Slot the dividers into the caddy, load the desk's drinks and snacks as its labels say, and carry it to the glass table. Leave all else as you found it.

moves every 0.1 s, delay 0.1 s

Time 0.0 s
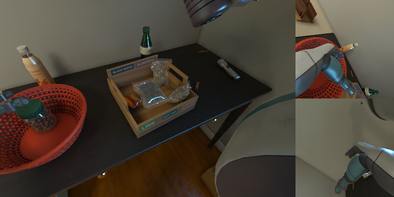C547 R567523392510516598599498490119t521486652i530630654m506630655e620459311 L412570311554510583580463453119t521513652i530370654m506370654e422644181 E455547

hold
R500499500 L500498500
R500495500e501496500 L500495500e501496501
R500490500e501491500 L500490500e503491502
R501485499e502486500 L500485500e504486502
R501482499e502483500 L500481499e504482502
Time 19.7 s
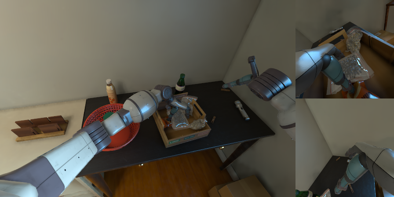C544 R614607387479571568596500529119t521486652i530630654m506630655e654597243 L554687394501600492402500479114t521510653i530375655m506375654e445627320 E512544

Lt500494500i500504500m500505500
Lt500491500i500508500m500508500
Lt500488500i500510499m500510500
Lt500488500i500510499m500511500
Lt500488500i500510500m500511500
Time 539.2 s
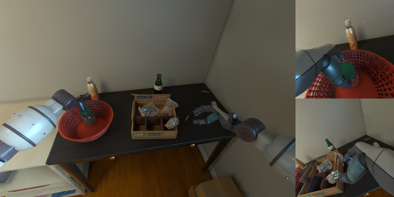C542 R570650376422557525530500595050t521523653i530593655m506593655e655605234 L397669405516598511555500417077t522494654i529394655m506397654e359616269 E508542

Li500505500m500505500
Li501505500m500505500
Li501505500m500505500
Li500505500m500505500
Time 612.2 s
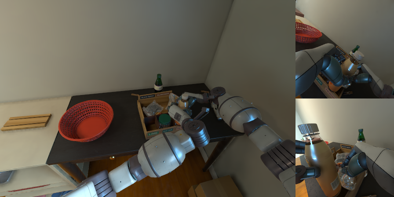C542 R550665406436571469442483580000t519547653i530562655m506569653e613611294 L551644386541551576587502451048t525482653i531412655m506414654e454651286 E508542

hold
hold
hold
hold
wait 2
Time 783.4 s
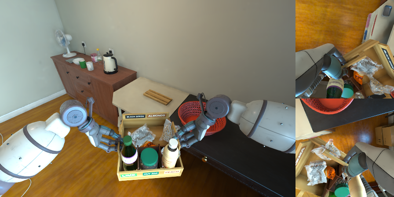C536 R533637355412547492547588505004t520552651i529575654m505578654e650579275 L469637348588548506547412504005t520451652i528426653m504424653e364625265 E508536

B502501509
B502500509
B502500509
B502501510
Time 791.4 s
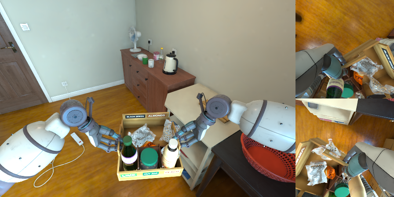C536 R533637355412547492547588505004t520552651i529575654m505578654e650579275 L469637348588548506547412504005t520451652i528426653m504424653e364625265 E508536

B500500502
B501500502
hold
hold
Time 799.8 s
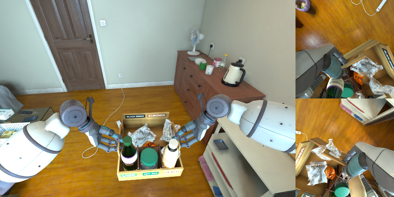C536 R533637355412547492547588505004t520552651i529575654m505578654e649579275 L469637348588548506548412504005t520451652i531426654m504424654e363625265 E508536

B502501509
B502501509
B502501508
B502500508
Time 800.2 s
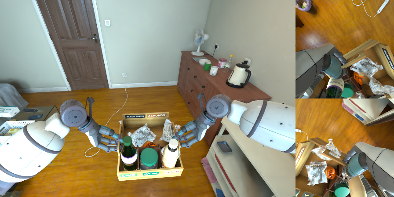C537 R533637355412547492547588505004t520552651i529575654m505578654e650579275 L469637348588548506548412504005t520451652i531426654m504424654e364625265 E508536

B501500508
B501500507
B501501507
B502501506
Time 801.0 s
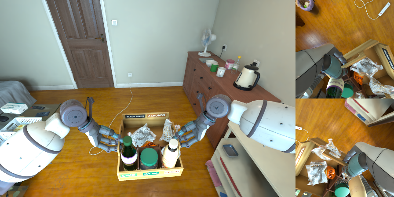C537 R533637355412547492547588505004t520552651i529575654m505578654e650579274 L469637348588548506547412504005t520451652i531426654m504424654e364625265 E508536

B501500502
B500500502
hold
hold
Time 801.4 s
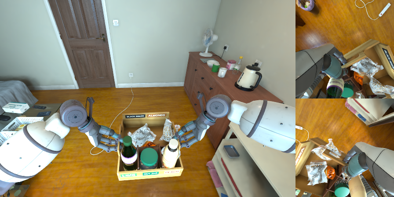C537 R533637355412547492547588505004t520552651i529575654m505578654e650579274 L469637348588548506548412504005t521451652i531426653m505424653e364625265 E508536

L496494499501499499500 B501500503
B502501506
B502501510
B503501513
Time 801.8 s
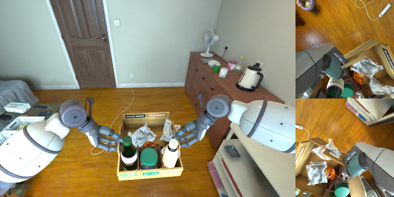C536 R533637355412547492547588505004t520552651i529575654m505578654e649579275 L469637348588548506547412504005t521451652i531426653m505424653e363626265 E508536

Rt507526488i500480492m501486494 B503501516
B504501516
Lt505477491 B503501516
B503501514
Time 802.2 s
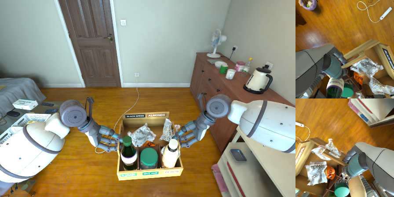C536 R533637355412547492547588505004t520552651i529575654m505578654e649579275 L469637348588548506547412504005t521451652i531426653m505424653e364625264 E508536

B502501511
B502501507
hold
B500500501
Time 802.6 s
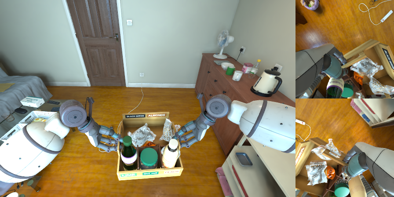C537 R533637355412547492547588505004t520552651i529575654m505578654e650579274 L469637348588547506547412504005t521451652i531426653m505424653e364625265 E508536

B500500501
hold
B501500502
B501500503
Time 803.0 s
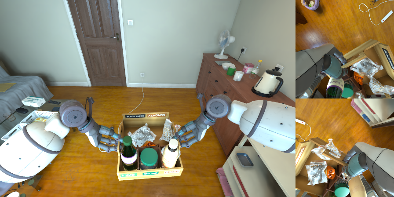C536 R533637355412547492547588505004t520552651i529575654m505578654e650579275 L469637348588548506547412504005t521451652i531426653m505424653e364626265 E508536

B501500504
B501501504
B501501504
B501500505
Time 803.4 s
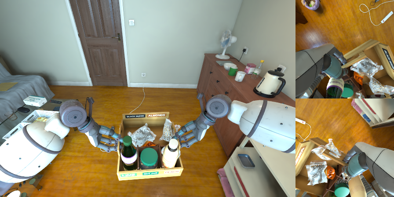C537 R533637355412547492547588505004t520552651i529575654m505578654e649579275 L469637348588548506547412504005t521451652i531426653m505424653e363626265 E508536

Lt506476491 B501500506
B501500506
B501501506
B501501507
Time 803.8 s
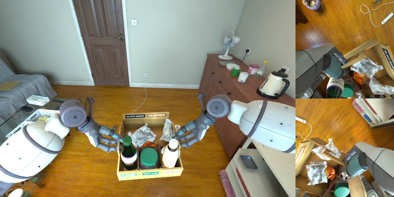C537 R533637355412547492547588505004t520552651i529575654m505578654e649579275 L469637348588547506547412504005t521451652i531426653m505424653e363626264 E508536

B502501508
B502500508
B502500508
B502501508
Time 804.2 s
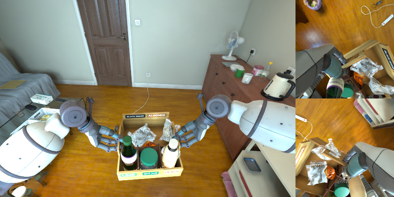C537 R533637355412547492547588505004t520552651i529575654m505578654e650579275 L469637348588547506547412504005t521451652i531426653m505424653e364626264 E508536

B502501509
B502501509
B502501509
B502501509
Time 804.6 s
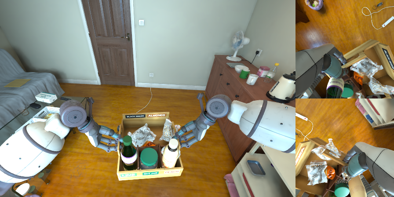C537 R533637355412547492547588505004t520552651i529575654m505578654e650579275 L469637348588547506547412504005t522451652i531426653m505424653e364626264 E508536

B502500510
B502500510
B502501509
B502501509
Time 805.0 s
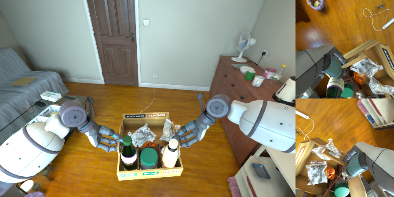C537 R533637355412547492547588505004t520552651i529575654m505578654e649579275 L469637348588547506547412504005t522451652i531426653m505424653e363626264 E508536

B502501509
B502501510
B502501509
B502500509
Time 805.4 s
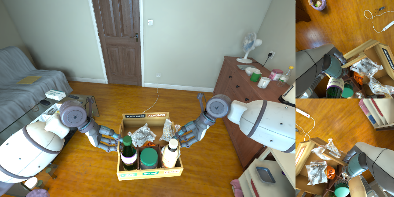C537 R533637355412547492547588505004t520552651i529575654m505578654e650579275 L469637348588547506547412504005t522451652i531426653m505424653e364626264 E508536

B502500508
B502501508
B502501508
B501501508
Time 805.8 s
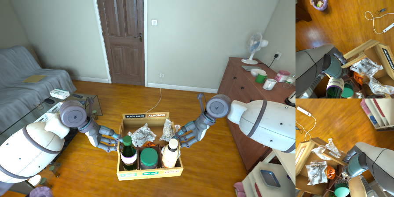C537 R533637355412547492547588505004t520552651i529575654m505578654e649579275 L469637348588547506547412504005t522451652i531426653m505424653e363626264 E508536

B501500508
B501500507
B502500506
B502501505
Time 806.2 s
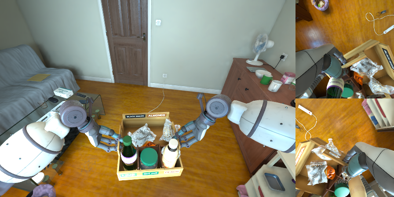C536 R533637355412547492547588505004t520552651i529575654m505578654e650579275 L469637348588547506547412504005t522451652i531426653m505424653e364626265 E508536

B501501505
B501501505
B501500505
B501500504
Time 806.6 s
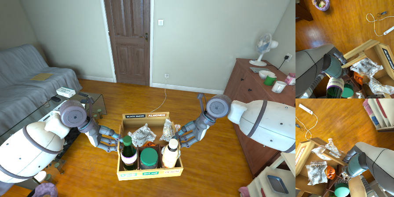C537 R533637355412547492547588505004t520552651i529575654m505578654e650579275 L469637348588547506547412504005t522451652i531426653m505424653e364625264 E508536

Lt507476490m501514494 B500500503
B500500502
hold
B501500501
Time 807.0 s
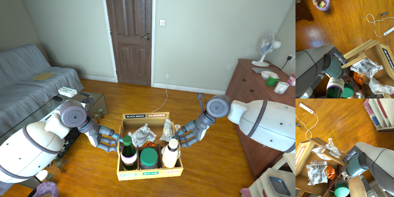C537 R533637355412547492547588505004t520552651i529575654m505578654e650579274 L469637348588547506547412504005t522451652i531426653m505424653e364626265 E508536

hold
hold
B500500501
B500500502
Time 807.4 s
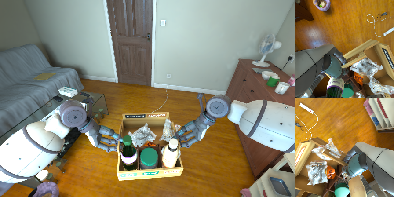C537 R533637355412547492547588505004t520552651i529575654m505578654e650579274 L469637348588548506547412504005t522451652i531426653m505424653e364625264 E508536

B500500503
B500501503
B501501504
B501500505
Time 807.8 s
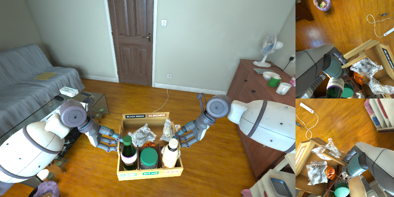C536 R533637355412547492547588505004t520552651i529575654m505578654e649579275 L469637348588548506547412504005t522451652i531426653m505424653e363626265 E508536

B501500506
B501500506
B502501506
B502501507
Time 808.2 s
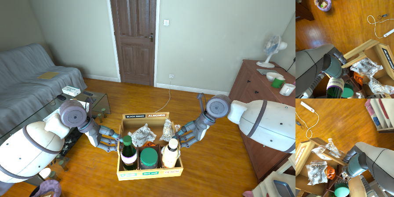C537 R533637355412547492547588505004t520552651i529575654m505578654e649579275 L469637348588548506547412504005t522451652i531426653m505424653e363625264 E508536

B502501507
B502500508
B502500508
B502501509
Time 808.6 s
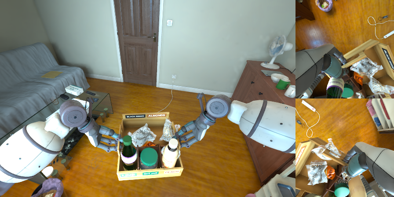C537 R533637355412547492547588505004t520552651i529575654m505578654e650579275 L469637348588547506547412504005t522451652i531426653m505424653e364625264 E508536

B502501509
B502501509
B502501509
B502501509
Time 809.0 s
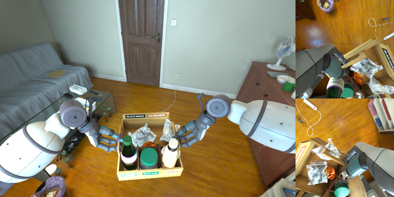C537 R533637355412547492547588505004t520552651i529575654m505578654e650579275 L469637348588547506547412504005t522451652i531426653m505424653e364625264 E508536

B502500510
B502500510
B502501509
B502501509
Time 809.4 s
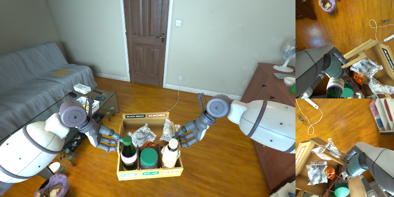C537 R533637355412547492547588505004t520552651i529575654m505578654e649579275 L469637348588548506547412504005t522451652i531426653m505424653e363625264 E508536

B502501509
B501501509
B501501508
B502500507
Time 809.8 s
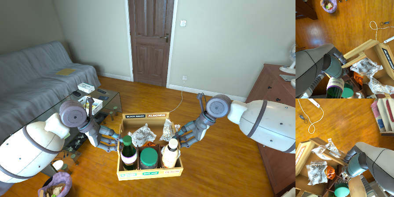C537 R533637355412547492547588505004t520552651i529575654m505578654e650579275 L469637348588547506547412504005t522451652i531426653m505424653e364625264 E508536

B502500507
B502500507
B501501506
B501501505
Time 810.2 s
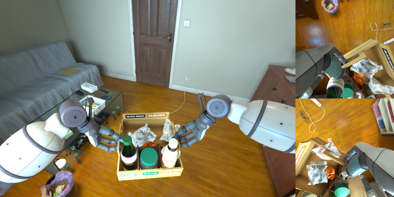C537 R533637355412547492547588505004t520552651i529575654m505578654e649579275 L469637348588548506547412504005t522451652i531426653m505424653e363625264 E508536

B501501505
B501500505
B501500504
B501500503
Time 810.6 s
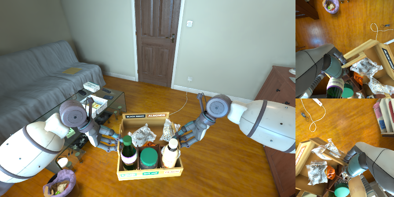C536 R533637355412547492547588505004t520552651i529575654m505578654e650579275 L469637348588547506547412504005t522451652i531426653m505424653e364626265 E508536

hold
B500500501
Lt506476490i498521491
hold
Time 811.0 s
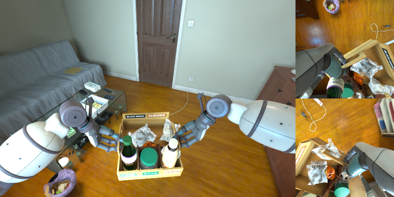C537 R533637355412547492547588505004t520552651i529575654m505578654e650579274 L469637348588548506547412504005t522451652i531426653m505424653e364625264 E508536

B500500501
B500500502
B501500503
B501500503
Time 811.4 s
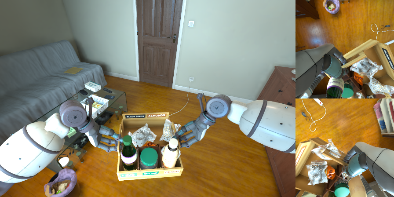C537 R533637355412547492547588505004t521552651i529575654m505578654e650579275 L469637348588548506547412504005t522451652i531426653m505424653e364625265 E508536

B501500504
B501501505
B501501506
B501501506
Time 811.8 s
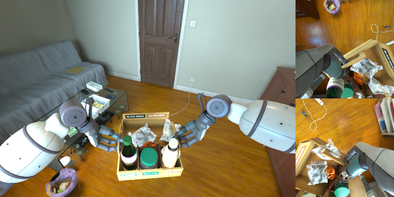C537 R533637355412547492547588505004t521552651i529575654m505578654e649579275 L469637348588548506547412504005t522451652i531426653m505424653e363625264 E508536

B501500506
B502500507
B502500507
B502501508
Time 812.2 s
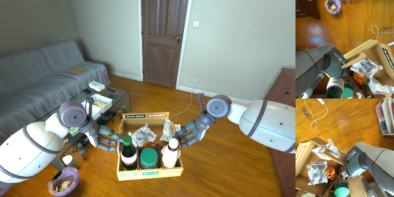C536 R533637355412547492547588505004t521552651i529575654m505578654e650579275 L469637348588548506547412504005t522451652i531426653m505424653e364626265 E508536

B502501508
B502501509
B502501509
B502501509
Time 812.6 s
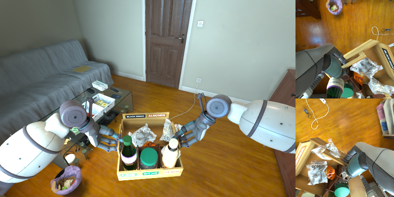C537 R533637355412547492547588505004t521552651i529575654m505578654e650579275 L469637348588547506547412504005t522451652i531426653m505424653e364625264 E508536

B502500509
B502500509
B502501510
B502501510
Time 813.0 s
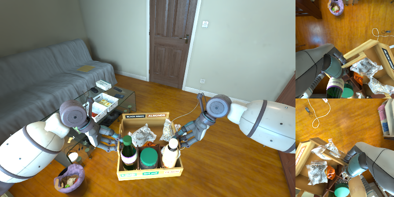C537 R533637355412547492547588505004t521552651i529575654m505578654e649579275 L469637348588548506547412504005t522451652i531426653m505424653e363625264 E508536

B502501509
B502501509
B502501509
B501500509
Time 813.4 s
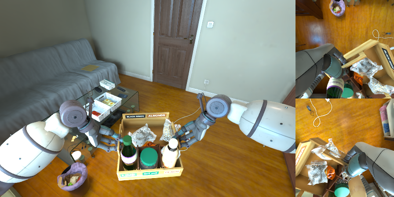C537 R533637355412547492547588505004t521552651i529575654m505578654e650579275 L469637348588547506547412504005t522451652i531426653m505424653e364625264 E508536

B501500508
B502501507
B502501507
B502500507
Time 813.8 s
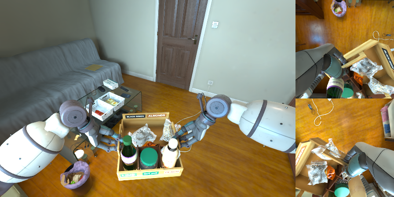C536 R533637355412547492547588505004t521552651i529575654m505578654e649579275 L469637348588548506547412504005t522451652i531426653m505424653e363626265 E508536

B501500506
B501501505
B501501505
B501500505
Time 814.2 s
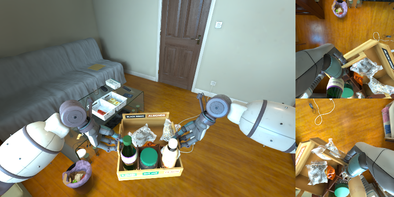C537 R533637355412547492547588505004t521552651i529575654m505578654e649579275 L469637348588548506547412504005t522451652i531426653m505424653e363625264 E508536

B501500504
hold
B500500502
hold
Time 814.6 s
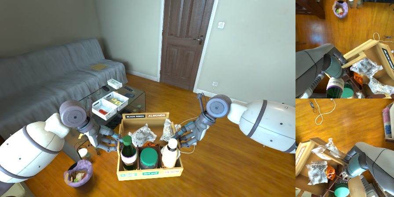C537 R533637355412547492547588505004t521552651i529575654m505578654e650579274 L469637348588548506547412504005t522451652i531426653m505424653e364625264 E508536

hold
B501500501
B501500502
B501501504
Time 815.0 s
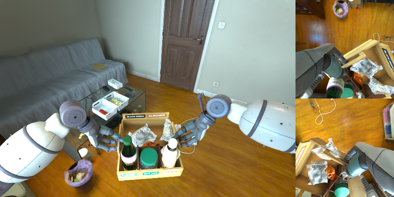C536 R533637355412547492547588505004t521552651i529575654m505578654e650579275 L469637348588548506547412504005t522451652i531426653m505424653e364626265 E508536

B501501506
B502501508
B502500509
B502501511
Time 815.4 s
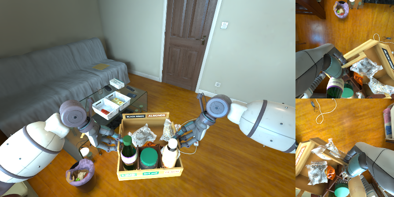C536 R533637355412547492547588505004t521552651i529575654m505578654e650579275 L469637348588547506547412504005t522451652i531426653m505424653e364625264 E508536

B502501512
B503501514
B504501515
Lt505476489m501513494 B504501517
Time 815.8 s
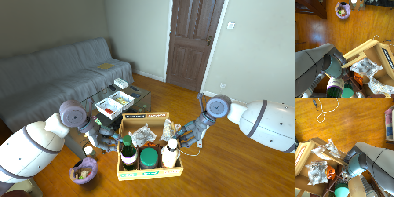C536 R533637355412547492547588505004t521552651i529575654m505578654e649579276 L469637348588548506547412504005t522451652i531426653m505424653e363626264 E508536

B504502519
B504502520
B505502521
B505501522
